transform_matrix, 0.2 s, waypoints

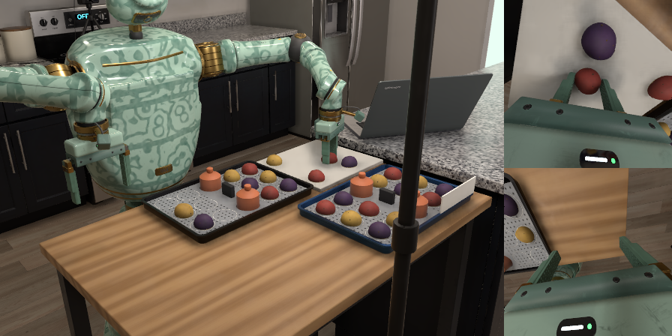R 418 -306 142, 0 0 -100, 5 -100 0, 110. L 460 397 27, 0 1 -100, 31 -95 -1, 47. Base. Camera 1386 -701 596, -70 60 -39, 66 75 -3
right matrix: 0.999 0.050 0.000 0.418 0.050 -0.999 0.002 -0.306 0.000 -0.002 -1.000 0.142; gripper: 0.110
left matrix: 0.949 0.314 0.005 0.460 0.314 -0.949 0.008 0.397 0.007 -0.006 -1.000 0.027; gripper: 0.047
base: 0.000 0.000 0.000

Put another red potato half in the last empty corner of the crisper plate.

right matrix: 0.999 0.050 0.000 0.418 0.050 -0.999 0.004 -0.306 0.000 -0.004 -1.000 0.142
left matrix: 0.956 0.294 0.004 0.458 0.294 -0.956 0.008 0.385 0.006 -0.006 -1.000 0.040; gripper: 0.044
